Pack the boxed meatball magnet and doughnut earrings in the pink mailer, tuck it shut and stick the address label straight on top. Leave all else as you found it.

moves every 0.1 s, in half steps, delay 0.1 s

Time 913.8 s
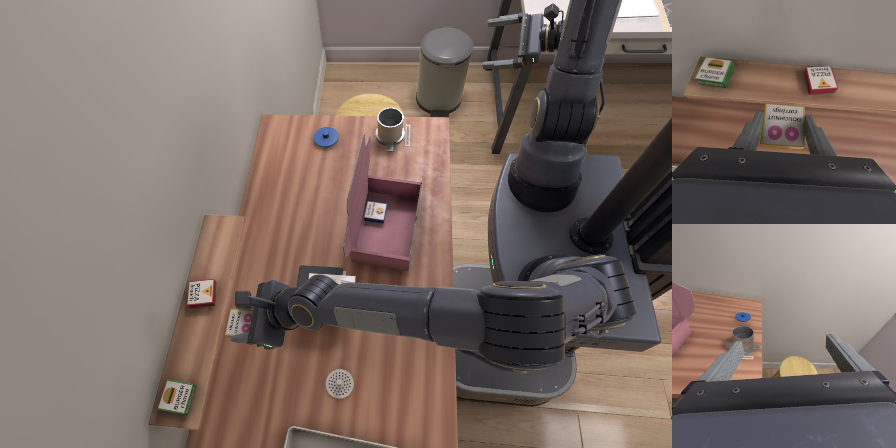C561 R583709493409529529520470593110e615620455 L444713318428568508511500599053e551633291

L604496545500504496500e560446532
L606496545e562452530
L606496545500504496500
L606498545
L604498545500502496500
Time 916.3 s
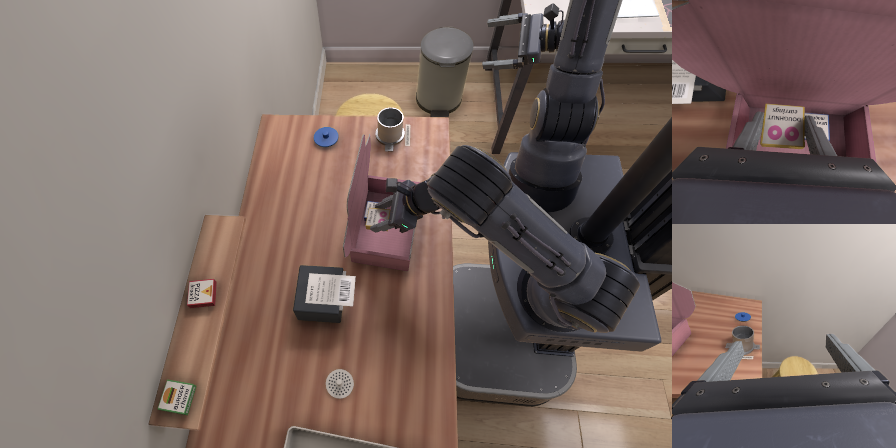C561 R583709493409529528520470593110e615620455 L508750391436575515522499598053e540640341

L488548498498500500500
L486562500
L486562500500502500500
L490554498
L492546498
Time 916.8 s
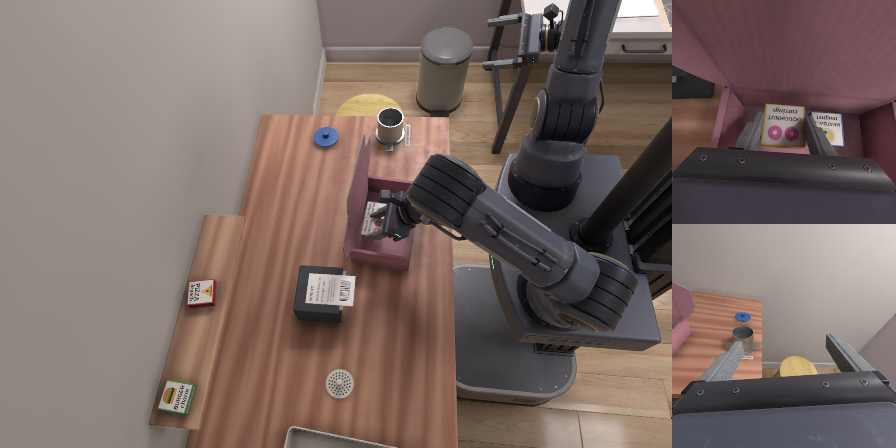C561 R583709493409529528520470593110e615620455 L504765392436576514522500597053e532653346

L496538498
L498532500
L500518498
hold
hold
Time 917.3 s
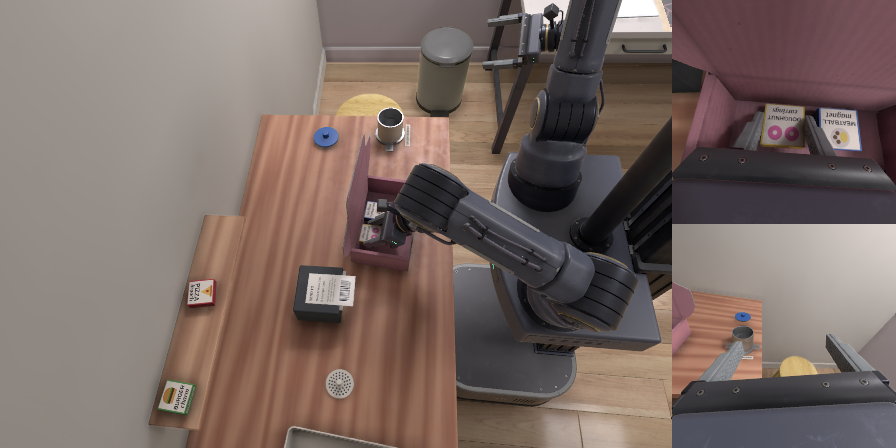C561 R583709493409529528520470593110e615619455 L503772392436575515522500597053e529659348

hold
L502500498500500498512
hold
hold
hold
hold
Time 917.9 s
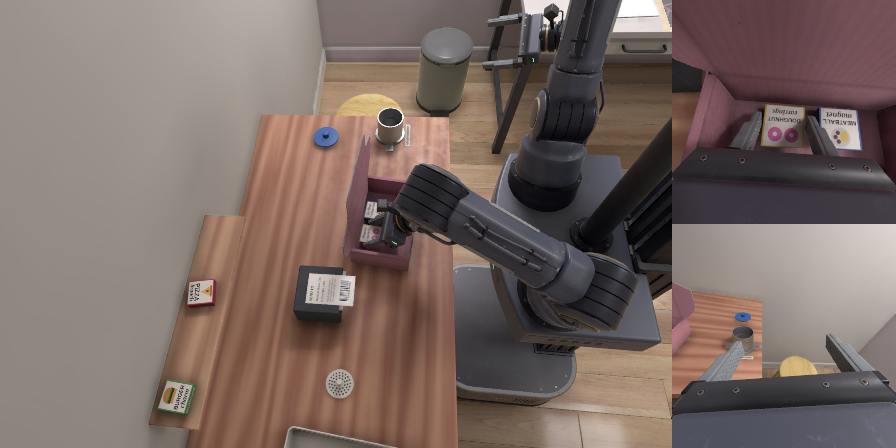C561 R583709493409529528520470593110e615620455 L503773392436576514522500597065e529659348

hold
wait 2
L506472498
L508442496e528448490
L514422494e538430482
L518416494
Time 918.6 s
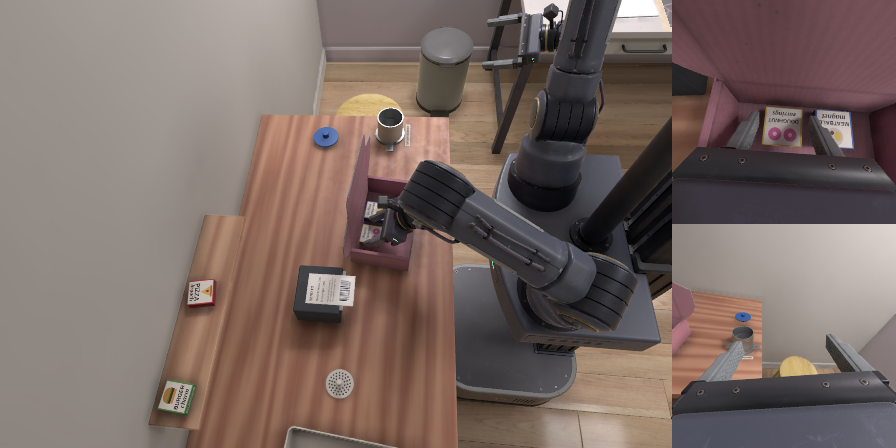C561 R583709493409529528520470593110e615620455 L504764391436576515522500597065e534649345

L518422494
L516442494
L510470496
L504490498
hold
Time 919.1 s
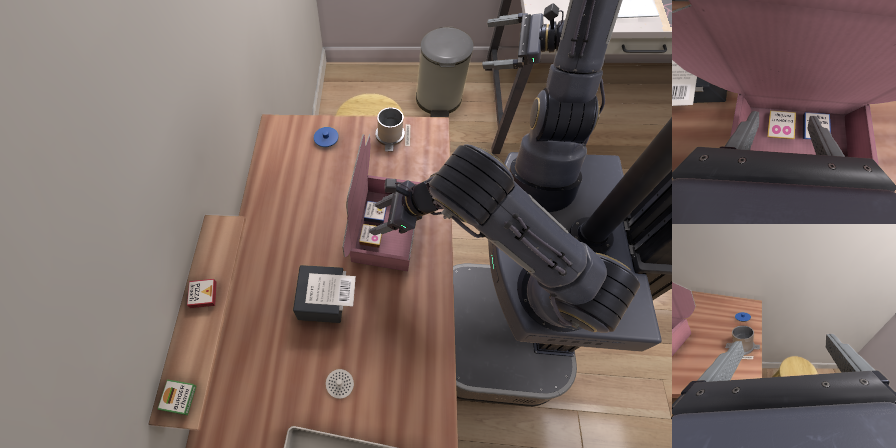C561 R583709493409529528520470593110e615620455 L508749390436576515522500597065e541639340

hold
hold
B499500500
B491499497
L502498498 B478498491
B463497485
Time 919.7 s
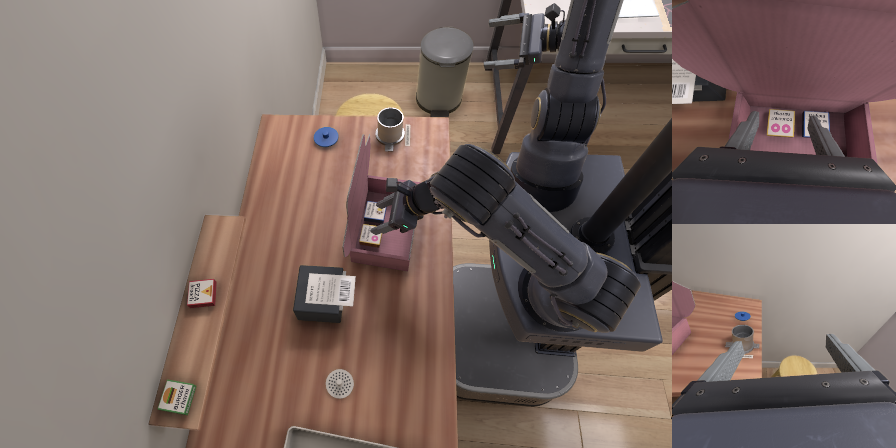C561 R588709493409530530521470593110e620619455 L511750392437576515524500597065e545639341

L508494500500500502500 B452496482
L504498498 B446495480
B445495479
B451496481
B463497486
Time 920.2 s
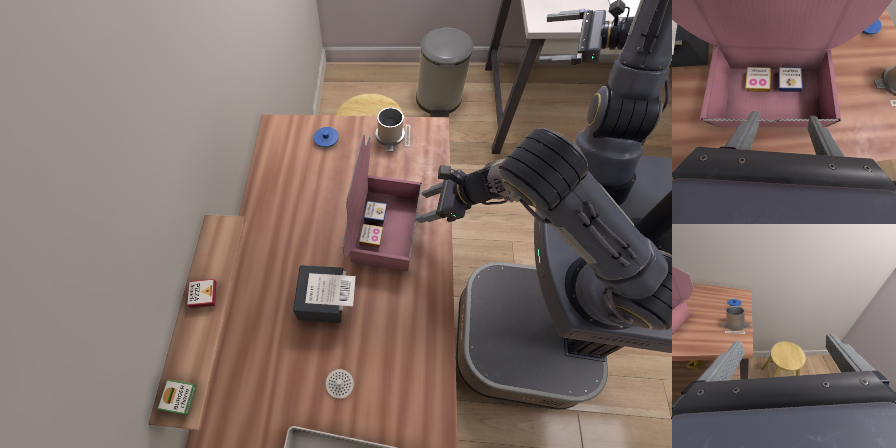C561 R627708494411529536528470591110e654619453 L543749398437575520531500595065e571639346

B477498491
hold
hold
hold
L502498498
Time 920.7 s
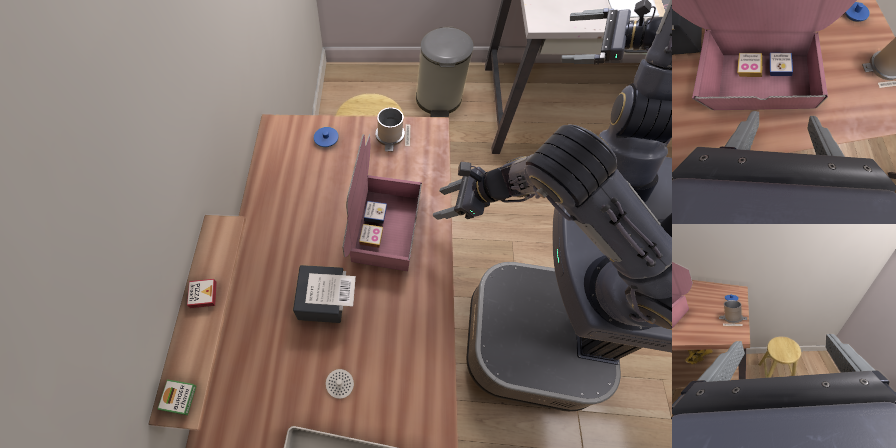C561 R633709494412529537529470591110e661619453 L548750399438576521532500595065e576639346

hold
hold
hold
R468502486500490496460 L486492486500510500469
R434506472500480490460 L470484472500520500500
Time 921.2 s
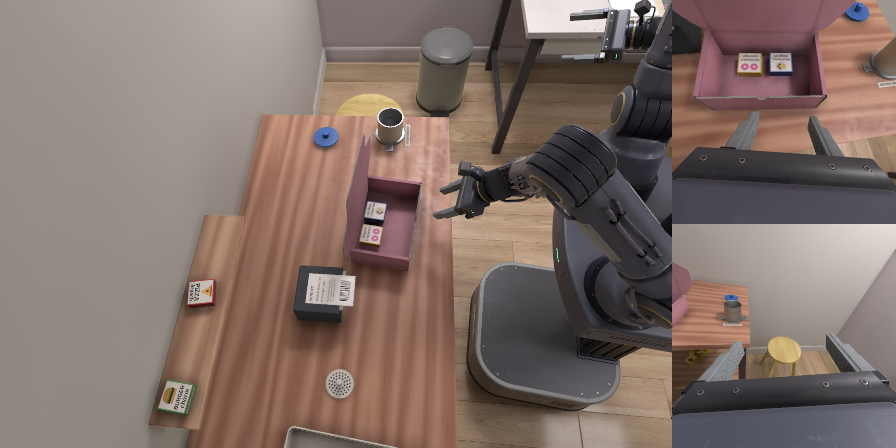C561 R631709493411530535526470592110e661619452 L547749399438576522535501594065e576638344

R410508462502474488460 L460480460500526500500
R402510460502470486500 L456478460500528500500
R402512460500468486460 L456476460500530500500
R400512460500468486460 L456476458500532500500
R402510460500468486460 L456476456500530500500
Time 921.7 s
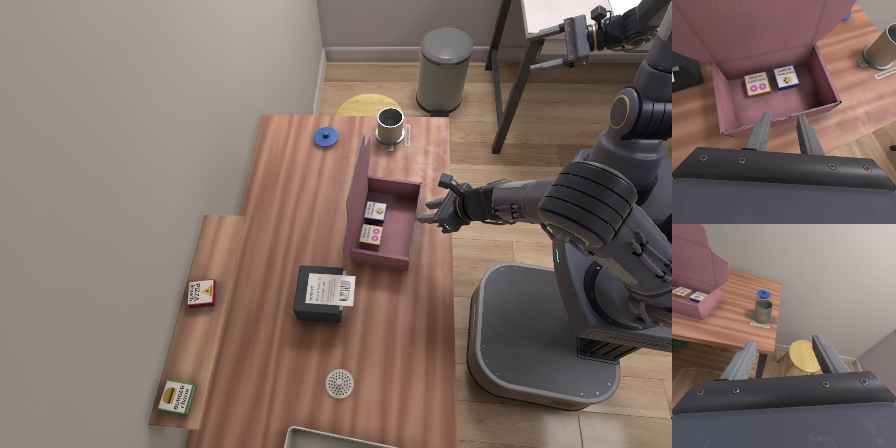C561 R604712483410542510496468595060e660616446 L535743388447576538559501581034e575634323

R400510458500468484500 L454476456500530500500
R400510460502468484500 L454474458500532500500
R402510460502470486500 L456476458500532500500
R402512462500470486500 L456476456500532500500
R402512462500468486500 L456476456500532498500
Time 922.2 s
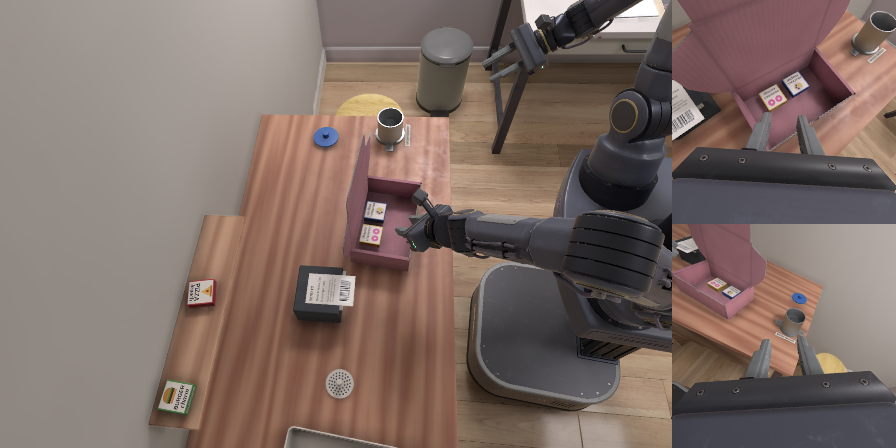C561 R577716472417554484464470588034e657619452 L522737377460576552580501560034e577633306

R402510462500468486500 L456476456500530498500
R404510462500468486500 L456476458500530500500
R406510462500470486500 L458476456500532500500
R406510464500470486500 L458476456500532500500
R404510464502468486500 L456478456500530500500
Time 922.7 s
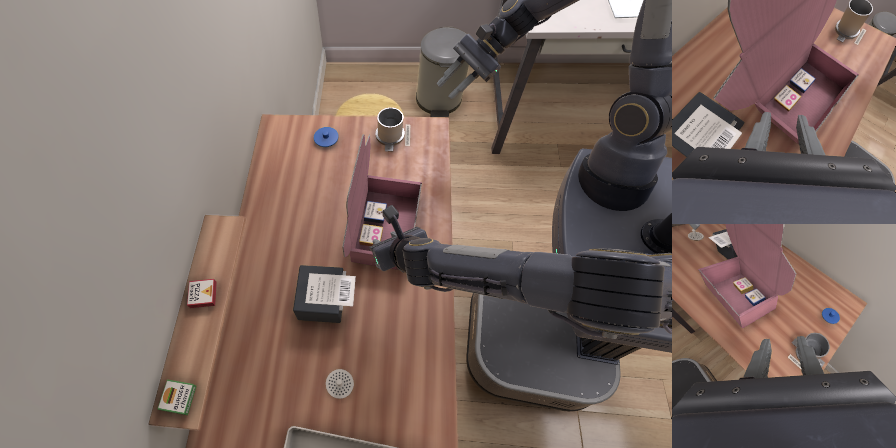C561 R550719462434564461435477573034e642627466 L510731365478576560594501534034e576637297

R406512464502468486500 L456478456500530500500
R406510464500470486500 L458478458500532498500e470540484
R406510464500470486500 L460480464500532498500e464546490
R410512466502468486500 L460488472500532500500e458550504
R418514470502468486500 L460492482502532500500
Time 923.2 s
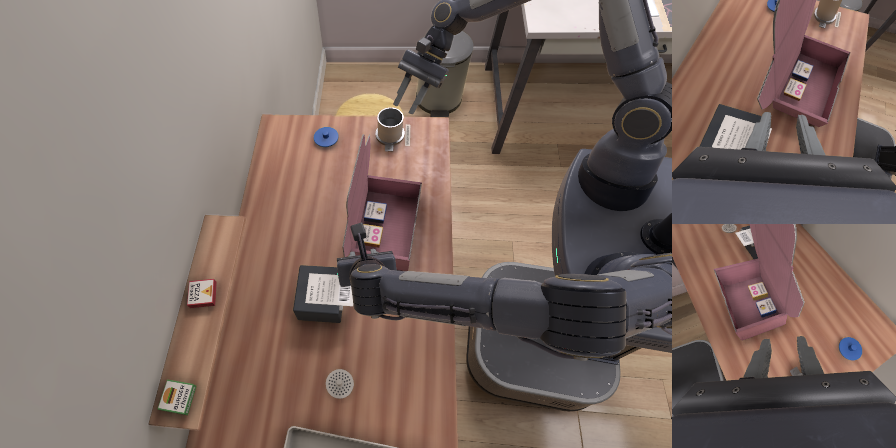C561 R523723452459573445414488549034e614641468 L497726354497577564600500504034e567648295

R430516478500468486500 L462500496500530500500
R440518484500468486500 L464506506500528500500
R456518492500472488500 L472512514500524500500
R470514492500478490500 L478512516500520500500
R486506496500488496500 L490506510500510500500
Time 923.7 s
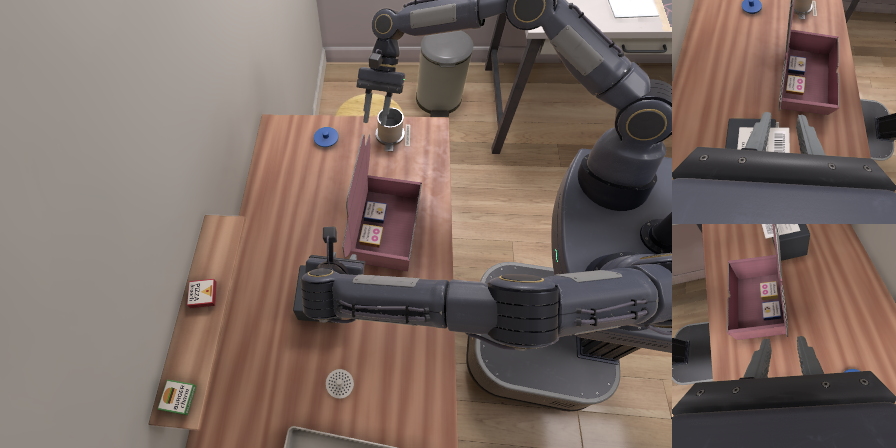C561 R508728448485576437403500523034e590662462 L488728356513576563598500480034e555664303

L500500504
hold
hold
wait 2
R504498500
L502500502
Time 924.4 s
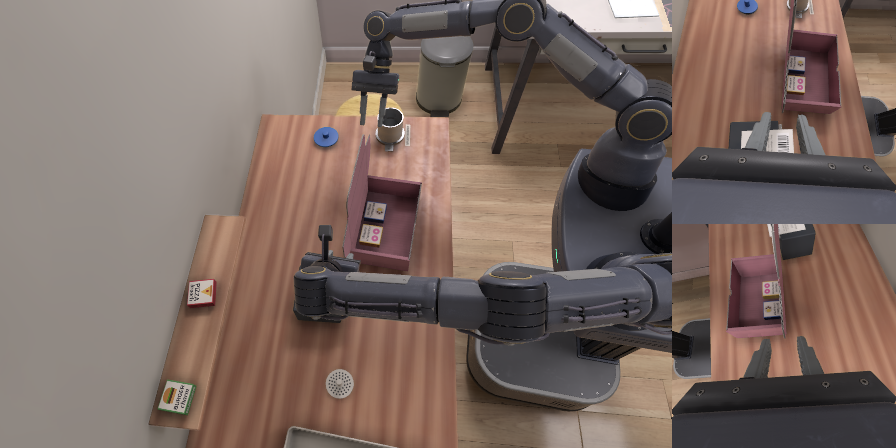C561 R508728448486576437402500522034e589664462 L487728356514576563598500479034e555666304

R504496500
hold
hold
hold
R500518484 L506514514500502502500
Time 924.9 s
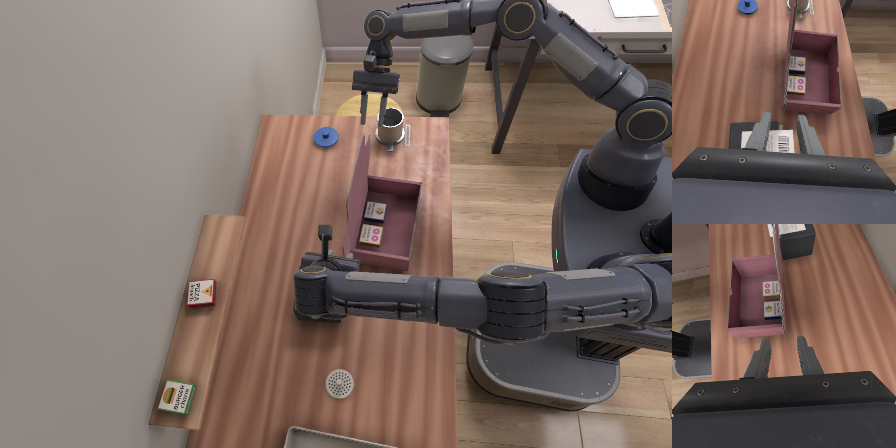C561 R508728448486576437402500522034e589663462 L487728357514576563598500479034e555666304

R496536470502502500500 L510532528
R494542464 L510540536
R494540466 L508538532
R494540468 L510538532
R496532472 L510532528
